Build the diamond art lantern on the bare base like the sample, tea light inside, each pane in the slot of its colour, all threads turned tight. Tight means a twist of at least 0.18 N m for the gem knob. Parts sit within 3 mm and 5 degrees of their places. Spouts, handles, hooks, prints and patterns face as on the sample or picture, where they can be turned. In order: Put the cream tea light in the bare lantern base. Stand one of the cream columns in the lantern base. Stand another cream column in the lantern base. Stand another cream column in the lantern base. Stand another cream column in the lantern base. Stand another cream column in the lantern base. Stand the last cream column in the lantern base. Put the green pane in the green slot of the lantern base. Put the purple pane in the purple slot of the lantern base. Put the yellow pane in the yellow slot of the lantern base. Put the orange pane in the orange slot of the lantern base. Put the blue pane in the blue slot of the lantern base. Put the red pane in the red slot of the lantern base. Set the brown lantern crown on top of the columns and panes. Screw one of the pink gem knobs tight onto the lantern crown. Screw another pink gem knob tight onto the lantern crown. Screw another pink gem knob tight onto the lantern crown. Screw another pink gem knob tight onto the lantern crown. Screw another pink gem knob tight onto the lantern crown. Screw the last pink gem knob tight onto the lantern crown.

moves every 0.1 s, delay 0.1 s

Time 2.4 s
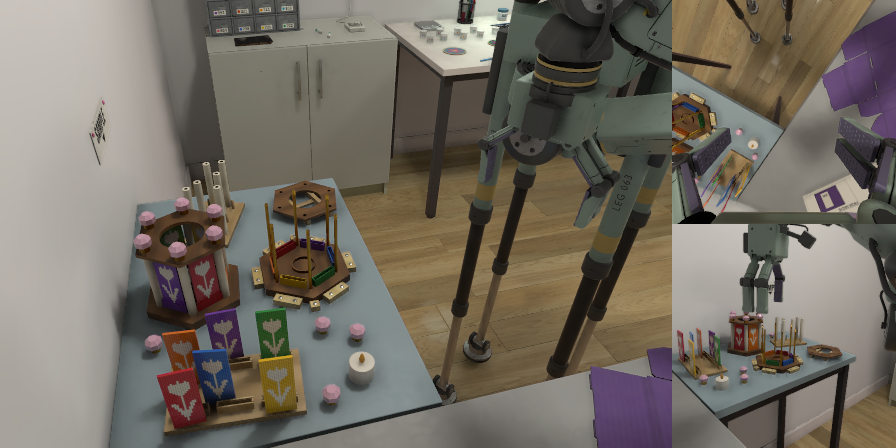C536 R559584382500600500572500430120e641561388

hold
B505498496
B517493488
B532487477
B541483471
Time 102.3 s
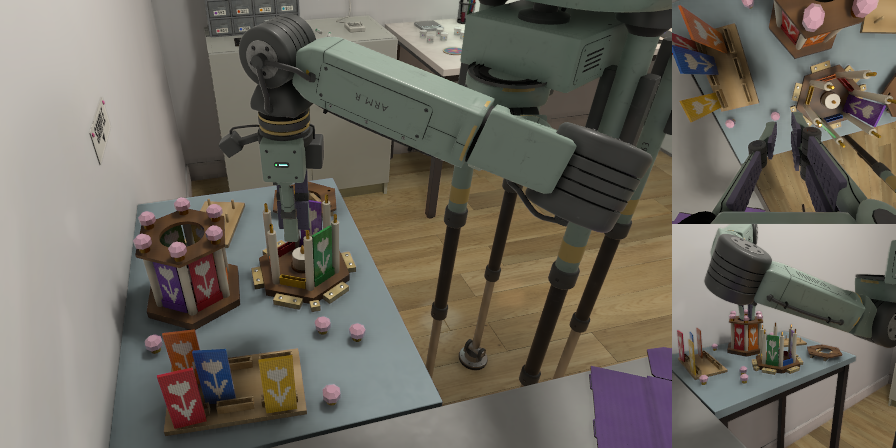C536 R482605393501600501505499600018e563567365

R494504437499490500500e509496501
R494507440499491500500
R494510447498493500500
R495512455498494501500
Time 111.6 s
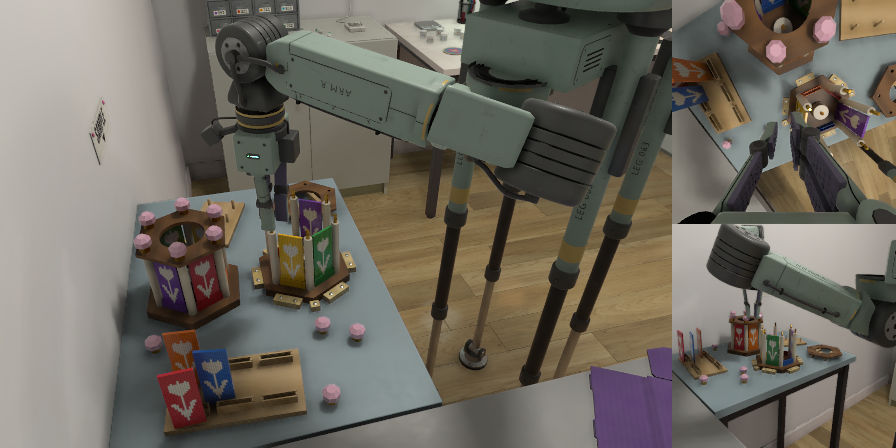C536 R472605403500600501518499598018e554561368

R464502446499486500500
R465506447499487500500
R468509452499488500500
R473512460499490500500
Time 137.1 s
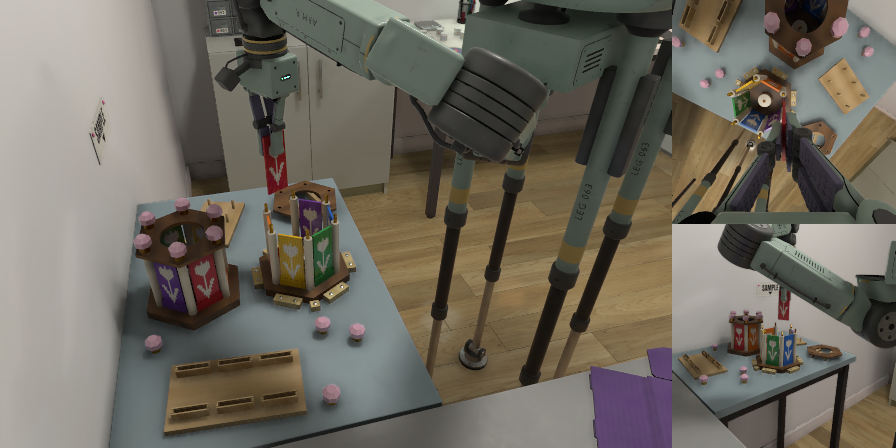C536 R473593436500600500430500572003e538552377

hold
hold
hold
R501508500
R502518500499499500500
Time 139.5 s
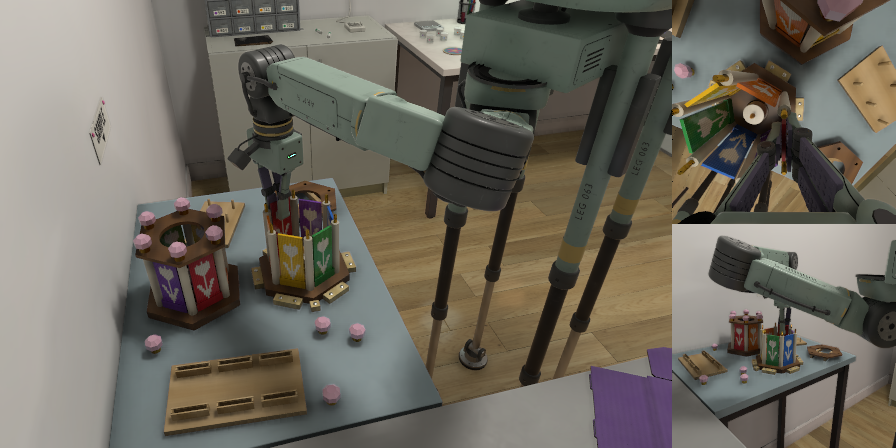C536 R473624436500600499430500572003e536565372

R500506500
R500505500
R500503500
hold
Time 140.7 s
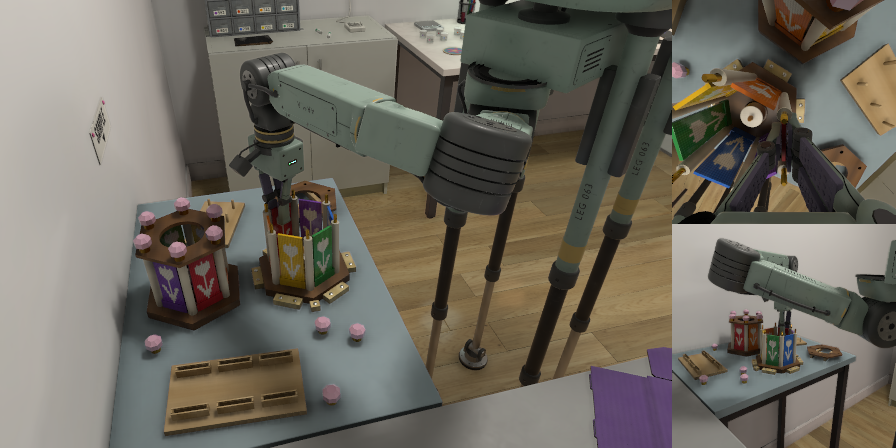C536 R473627436500600499430500572004e536566371

hold
hold
R500494500
R500486500
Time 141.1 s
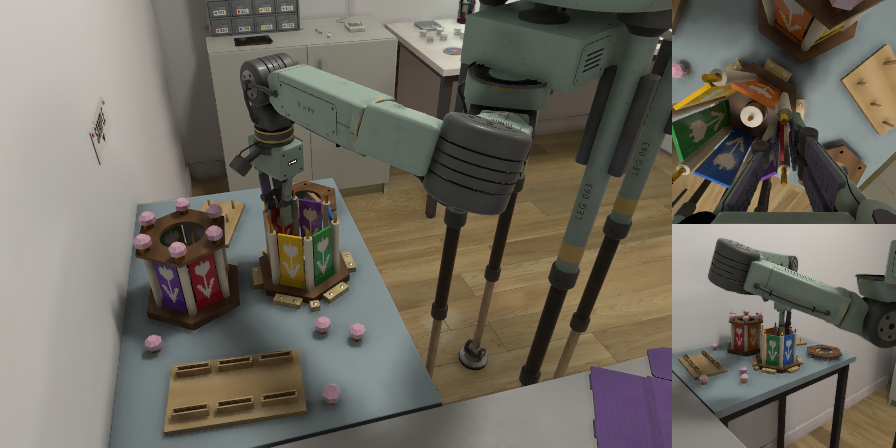C536 R473627436500600499430500572013e536566371

R500472500
R500459500
R500459508500501500500
R500472521500502499533e487488511
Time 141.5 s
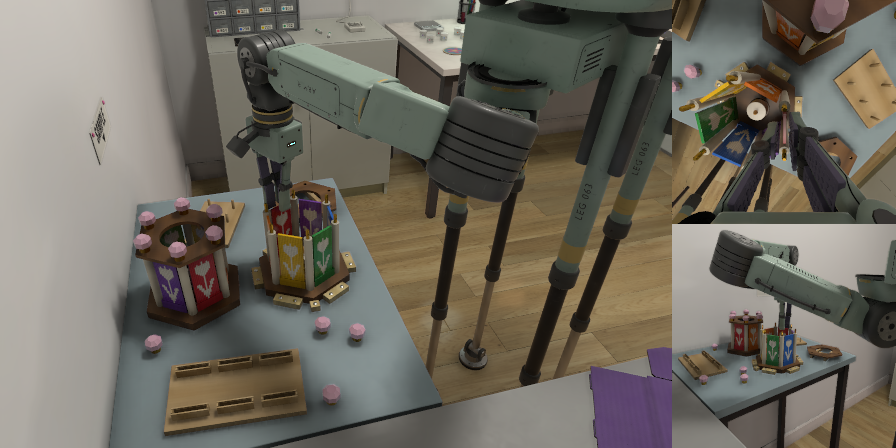C536 R473616436500600499430500572013e537561373

R500488539500503499500e468504513
R501503553500504500500e457510518
R501514561501506500500
R501520561501506500500
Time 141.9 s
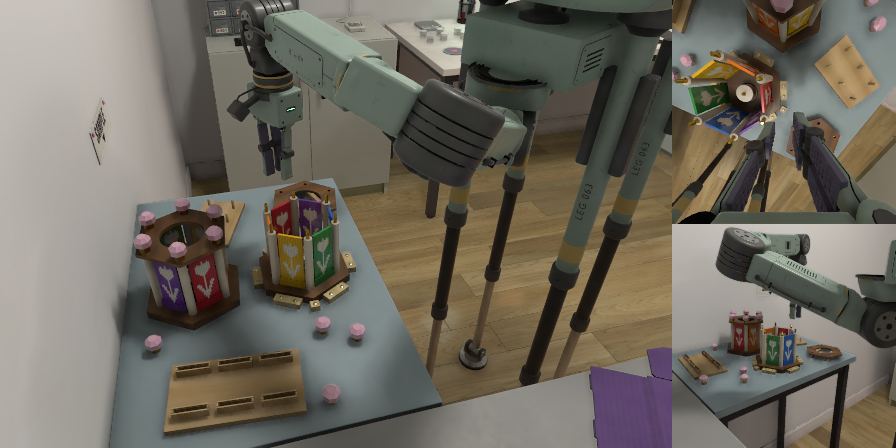C536 R473610451500600500433500575026e526560379

R501524560501506500500e454509533
R501526558500506500500e452521533
R500528552501506500500e458521533
R500527544501505500500e468514531
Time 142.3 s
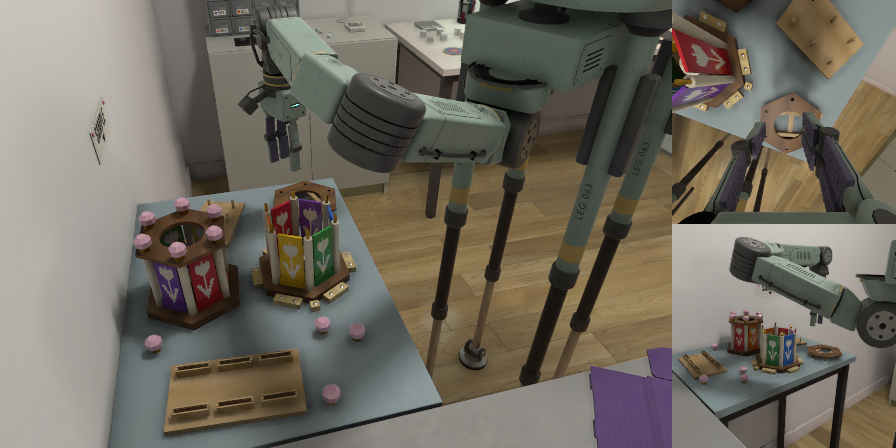C536 R474619475500600500440501580046e507564392

R501527534501504500500
R501527526501503501500
R500524515
R500520507
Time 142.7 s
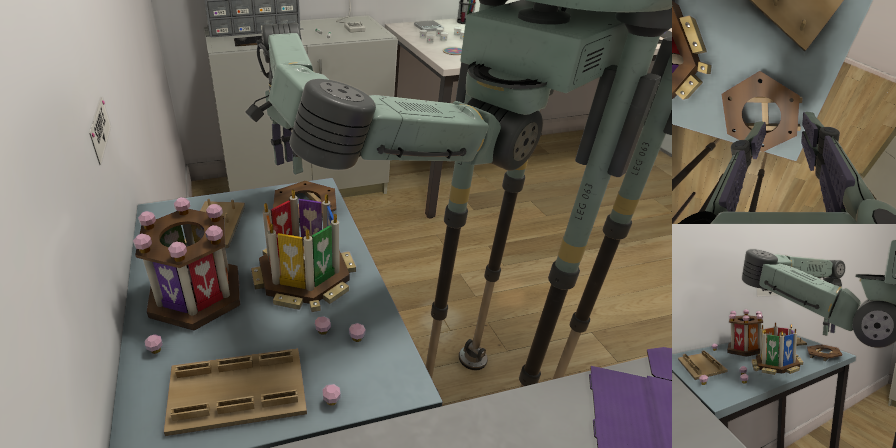C536 R474630490501600500445500584046e496569403

R500513502
hold
hold
hold
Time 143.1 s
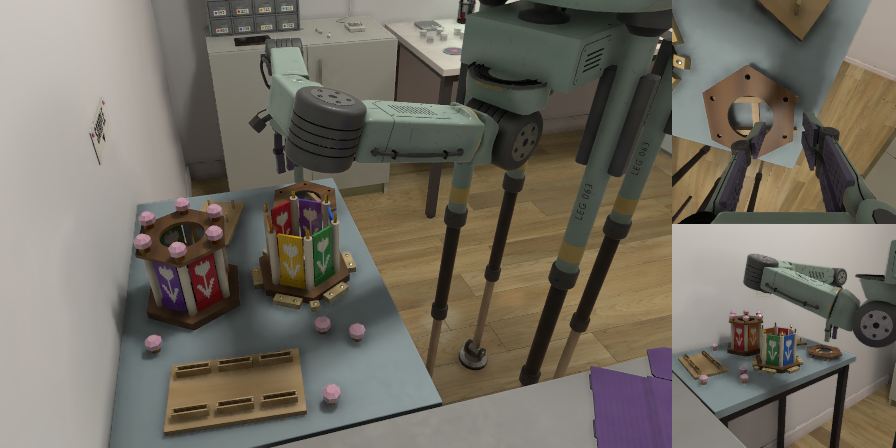C536 R474636492500600500445500584046e494571404

hold
R499508500500501500500
R500516500
R500521500500501499500
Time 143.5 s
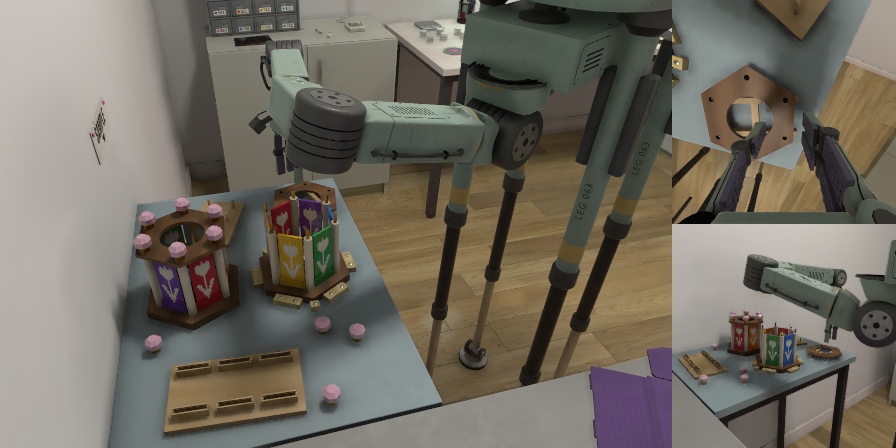C536 R474638492500600500446500584046e494572404

R500518500500501500500
R500513500499501500500
R501508500499501500460
R500504501500500500460
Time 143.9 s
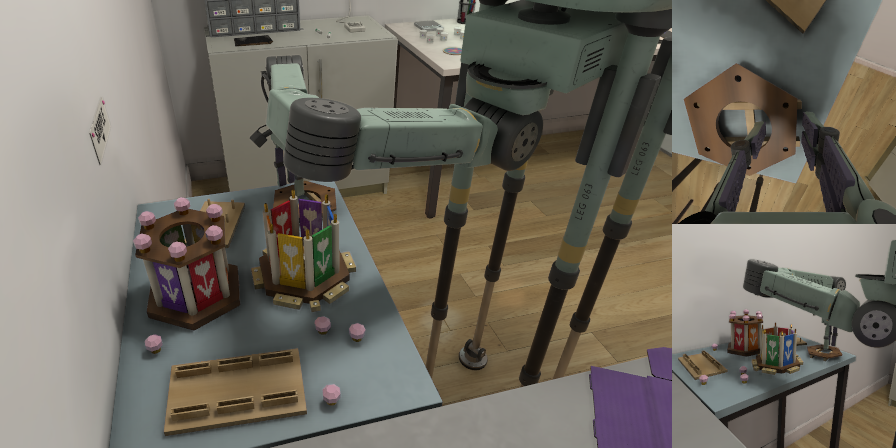C536 R474645492501600500447501585046e493575404

R500501500501500500460
R500500500500500500461
hold
hold
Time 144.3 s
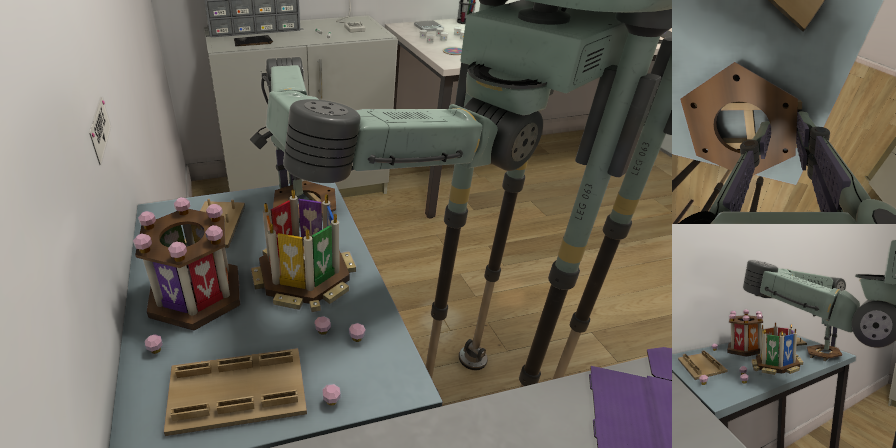C536 R474645492501600500447500585031e493575404

hold
hold
hold
hold
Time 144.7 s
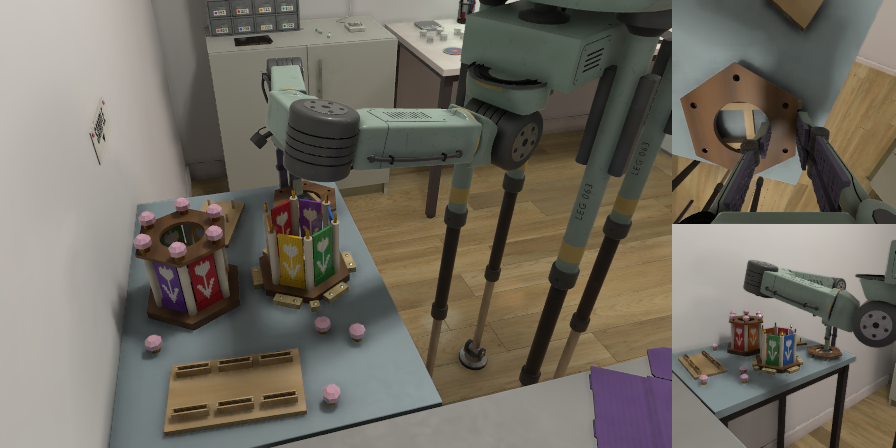C536 R474645492500600500447500585031e493575405

R500492500
R500482500
R500466500
R500454498
R500448488500498500500e513480490
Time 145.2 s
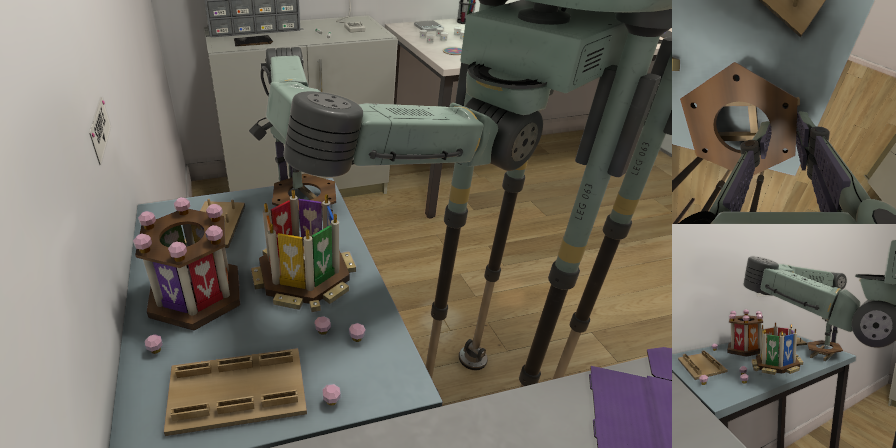C536 R474638492500600500447500585031e494572405

R500449475500497500500e520483480
R499454462500495500500
R499458453500494499500
R500461447500494499500
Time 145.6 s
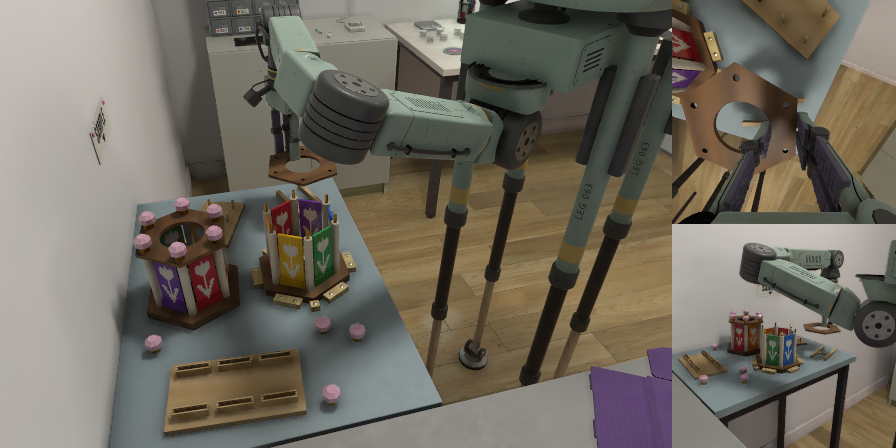C536 R474618484499600501444499583031e502564398

R500465445499494499500
R499468444499493500500e535498471
R499470444499493500500
R500475447500494499500
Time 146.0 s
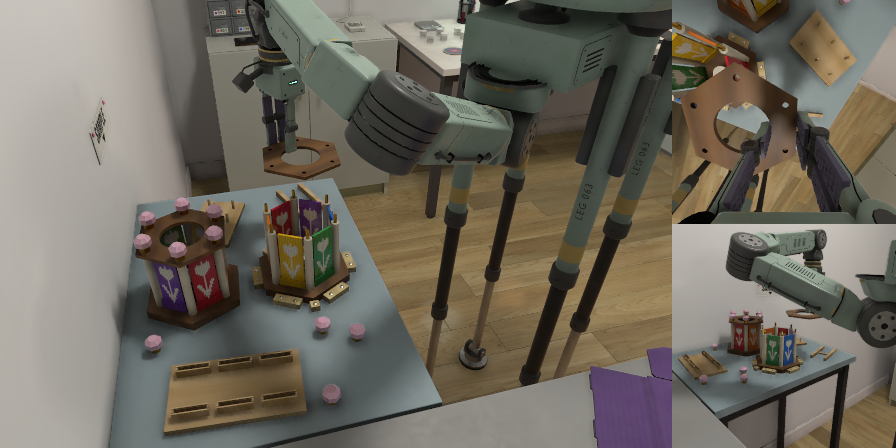C536 R474603462500600501437499577031e517561384

R500480451499495499500
R499490461499497499500
R499498469499498500500
R499508479
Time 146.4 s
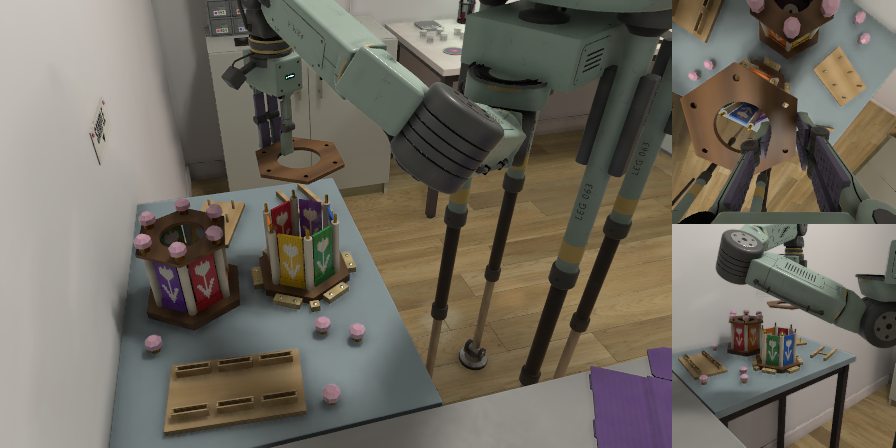C536 R474594442500600501431500573031e529562376

R500518488500499500500e512503493
R500531494e512501494
R500539498
R500535500
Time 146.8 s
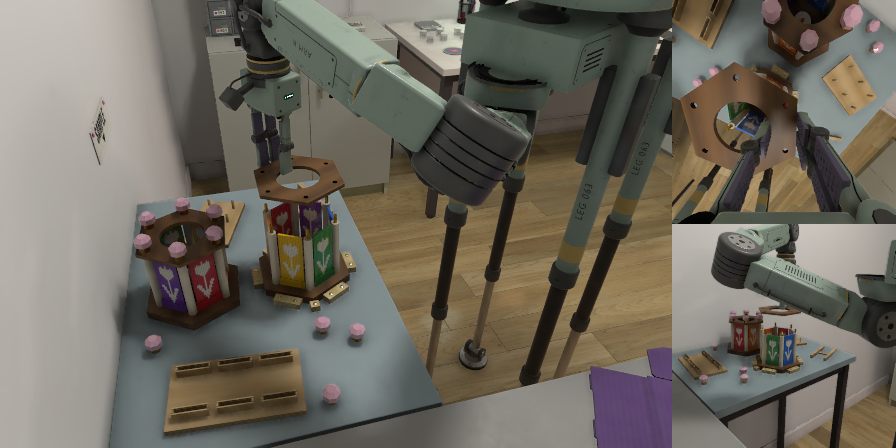C536 R474601436500600501430500572031e534563373

R500524500
R500512500
hold
hold
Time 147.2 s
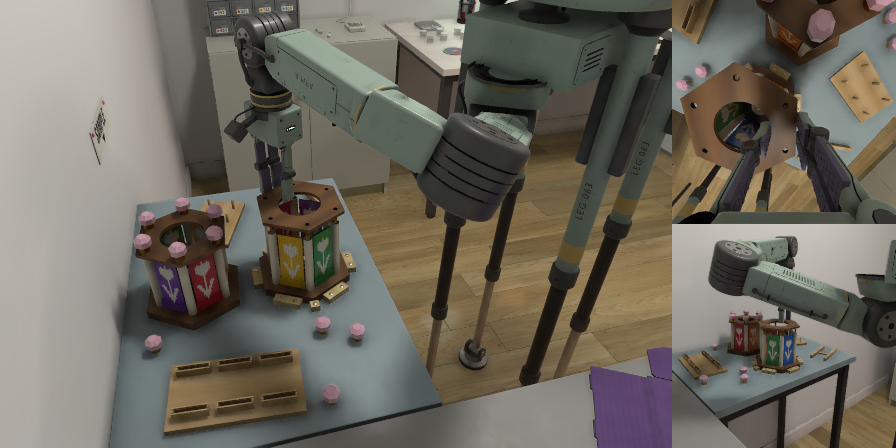C536 R474612436500600501430500572031e535567371

hold
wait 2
R500500500499500500500
R499502500
R500504500
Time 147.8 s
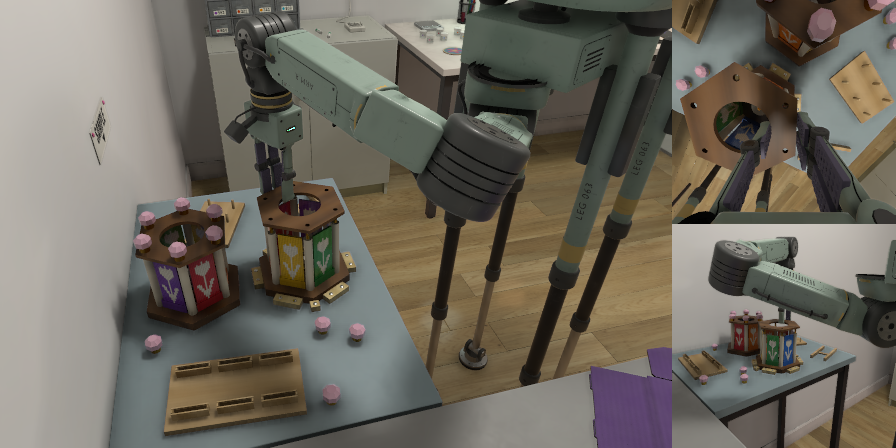C536 R474612436500600500430500572031e535567371

R500506500
R500506500
R500506500
R500506500
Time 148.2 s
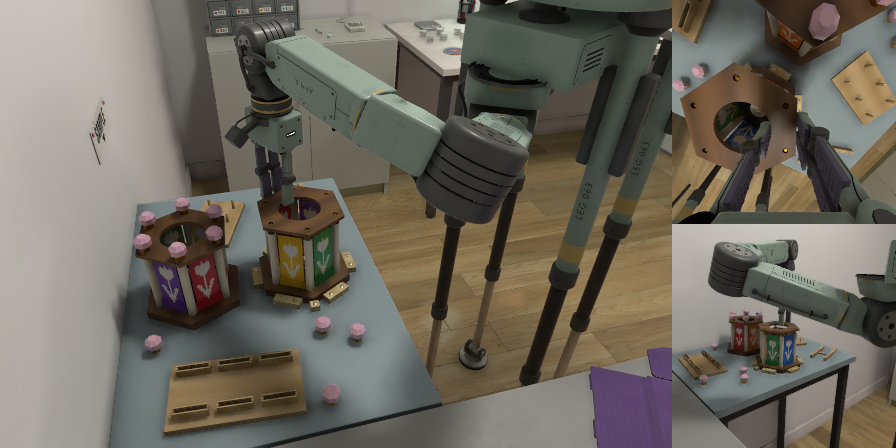C536 R473615436500600500430500572031e535568371

R500506500
R500505500
hold
R500501500
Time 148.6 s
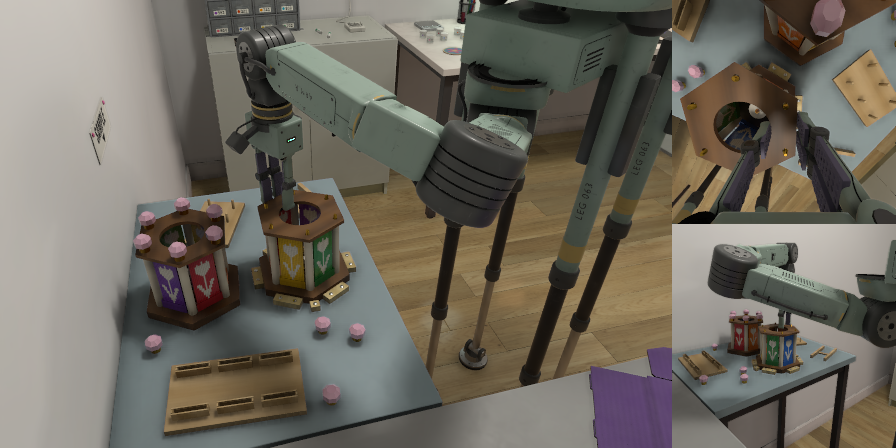C536 R473617436500600500430500572031e535569371

hold
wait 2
R500501500500499500511
hold
R500501500500500500500
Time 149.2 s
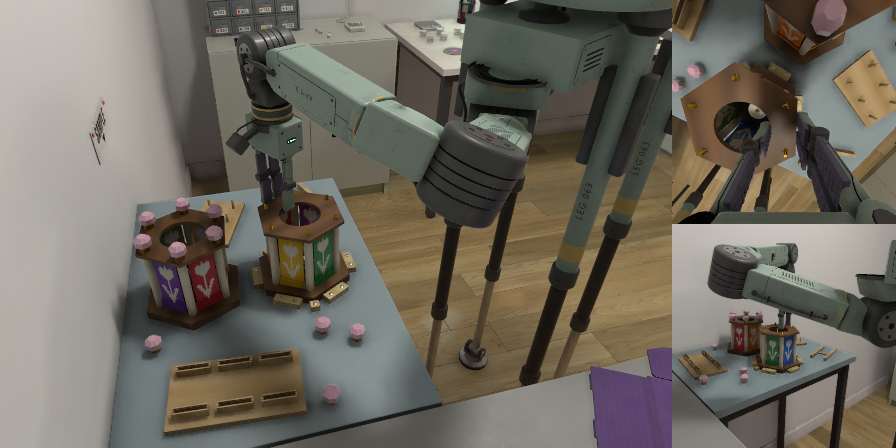C536 R473617436500600500430500571032e535569371

hold
R500498500
R500490500
R500480500
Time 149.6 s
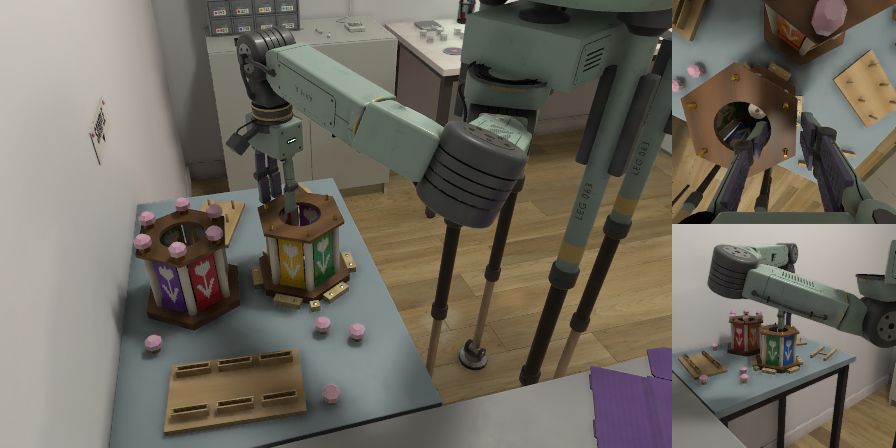C536 R473617436500600500430500571042e535569371

R500468497500499500500
R499461490500497500496
R498473473500494500500
R498492457500492500500e522506490
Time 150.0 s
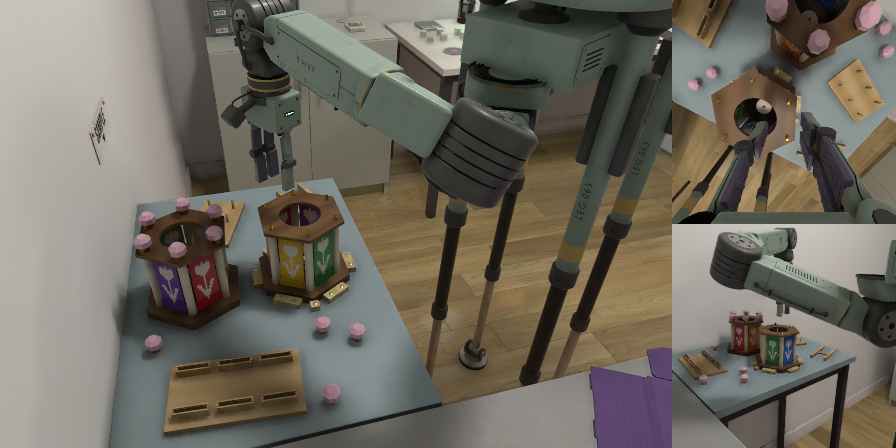C536 R473604433500600500428500569039e536563372

R501511444500489500500
R506521440500486500500
R518525442499485500500e551502488
R529525448499485500500e557500491
